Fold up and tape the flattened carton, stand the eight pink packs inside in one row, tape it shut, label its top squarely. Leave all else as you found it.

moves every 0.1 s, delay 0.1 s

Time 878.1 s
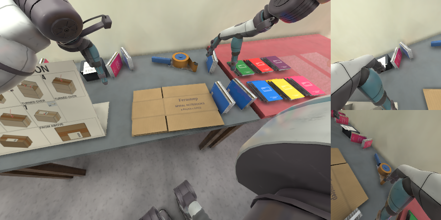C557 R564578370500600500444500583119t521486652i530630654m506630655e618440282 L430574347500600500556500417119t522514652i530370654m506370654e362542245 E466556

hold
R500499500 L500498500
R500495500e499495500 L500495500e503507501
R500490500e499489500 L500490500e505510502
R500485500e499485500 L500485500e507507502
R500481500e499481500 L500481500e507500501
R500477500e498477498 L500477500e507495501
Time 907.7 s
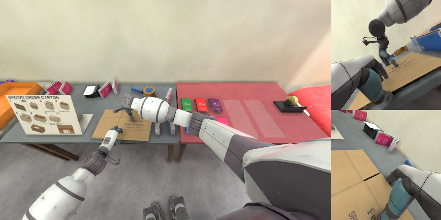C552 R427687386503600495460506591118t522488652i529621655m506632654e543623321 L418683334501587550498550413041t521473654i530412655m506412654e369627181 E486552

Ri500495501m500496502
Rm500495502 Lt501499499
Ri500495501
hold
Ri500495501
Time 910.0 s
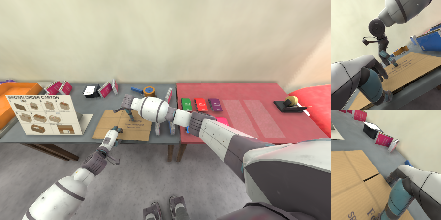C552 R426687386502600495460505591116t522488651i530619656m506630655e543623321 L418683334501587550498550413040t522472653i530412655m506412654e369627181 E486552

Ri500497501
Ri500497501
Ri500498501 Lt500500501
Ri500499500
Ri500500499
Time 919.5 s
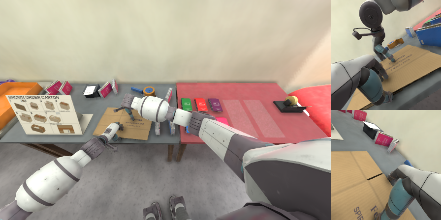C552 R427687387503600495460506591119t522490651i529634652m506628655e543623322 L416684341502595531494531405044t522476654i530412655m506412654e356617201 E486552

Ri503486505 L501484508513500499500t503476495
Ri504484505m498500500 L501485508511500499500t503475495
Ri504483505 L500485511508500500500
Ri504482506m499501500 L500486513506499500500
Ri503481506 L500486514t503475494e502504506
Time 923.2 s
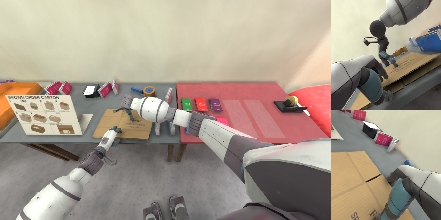C552 R426687386502600495461506592119t522488651i529626655m506633654e543623321 L416682334504586550495550414041t521472653i530412655m506412654e366624181 E486552

hold
Rt495504501i500503499
Ri500503499m502489502 L500502505t500497500i500504500m500503500
L501503511500501500500t500495500i500505500m500505500
L502498515500502500500t500499500i500501500m500501500
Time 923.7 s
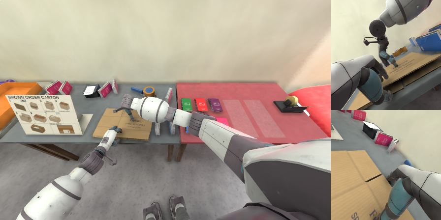C552 R426687386502600495461506592119t521488651i530630654m506632654e543623321 L417683335504586550494550414038t521471653i530413655m506413654e366625182 E486552

Rm501489502 L502490515t500494499i500503499m500501499
L502483514i500503499m500501500e486490517
Rt498504500 L501480512t501493499i500504499m500502500e485488517
L501478514t501494499i500503500e488490517
Rt499503500m501491502 L501481516t501493499i500503500m500502500e491494517
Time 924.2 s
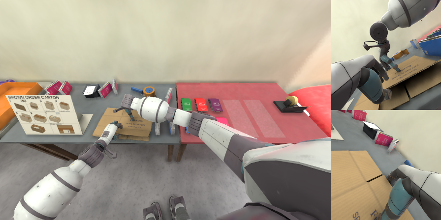C552 R426687386503600495460506592119t520489651i530630653m506630654e543623321 L417675341504586550493550414030t522467653i530418654m506416654e362622190 E486552

Ri500499500 L501485518498500500500t500492498i500503499m500502499e492495520
Rt500503501 L501494519497500500500t501490498i500504499m500503499e492496524
Rt501502501i500498501m500492502 L500499516497500500500t501489498i500504499e494496520
Ri501498501 L500502508t501489498m500502500e497498510
Rt502502501i501497501m499494502 L500502503499500500500t501489498i500503500m500502500e500500503
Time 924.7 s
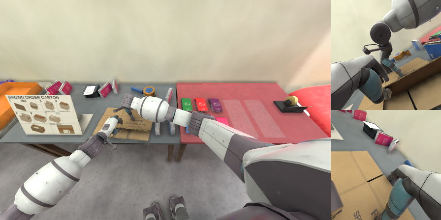C552 R426687386503600495460506591119t519490651i529632653m507628655e543623322 L418671348504588547493547412022t521464652i530424653m506419653e358619200 E486552

L500504500499500500500t501489498i500503500m500502500e501501500
Rt503501501m499495502 L499503501t502489497i500504499m500503499e500501500
Ri502496501 L499503501t502488497i500504499m500503499e500500499
Rt504501500m498496501 L499503501t502489497i500504499m500504499e500500499
Rt504501500 L499502501499500500500t501489498
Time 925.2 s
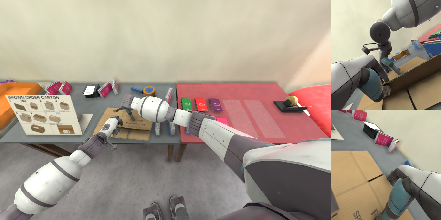C552 R426687386503600495460506591119t520490652i529631653m507628655e543623322 L418672348504589546493546412010t522456651i530429652m506423652e357619200 E486552

Ri502495502m498497501 L499504500t501489497i500503499m500503500
Rt504501501m498497501 Lt501489497i500504499m500503500
Rt505501501i502492503m498498501 L500503500t501489497i500505499m500503500
Ri501491503 Lt501489497i500505499m500503500
Ri501490503m497499501 L499503500t501488496i500506498m500503499
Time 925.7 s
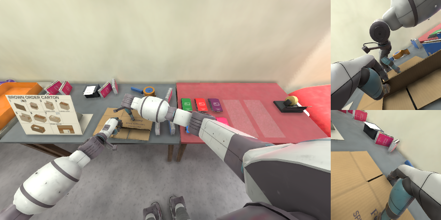C552 R426687386503600495459506591119t520490651i530630653m507628655e543623322 L418672347504589545493545411001t522451650i530432652m506428652e357618200 E486552

Rt505501500i500490502 L499503500499501500500t501486495i500508497m500504499
Rt506501500i500489502 L499503500
Ri500490503m498500501 L500503500i500509497
Ri501489503 L500503500t502485495
Ri501487503m498501500 L500503500499500500500
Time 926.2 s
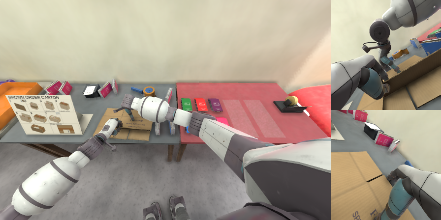C552 R426687386503600495459505591119t522489651i530629654m506628655e543623322 L418673346504589545492545411000t522451651i530432652m506430652e356618200 E486552

Ri500486503 L500504501i499509497m500502500
Ri500485503m497502500 Li499510497m500503500
Ri500485504 Lt502484494
Rm497503501
Ri500484504
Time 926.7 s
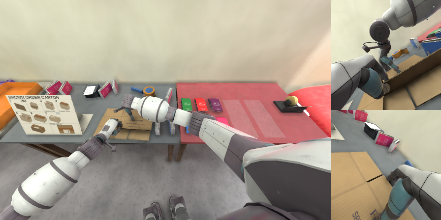C552 R426687386503600495459506591119t522489651i530628654m506628654e543623322 L418673345504590544492544411000t522451651i530433653m506431653e356617200 E486552

R502510497t502508504i500487504m498499501
R504493496497502499500t500514503i500496501m500495500 L500503502
R506470495497504499500t499517502i500498501m500491500
R507450495499504500500t499511500i500498501m501489500e510489511
R508442495500503500500t499506499i501497501m501490500e511484513 L501501502
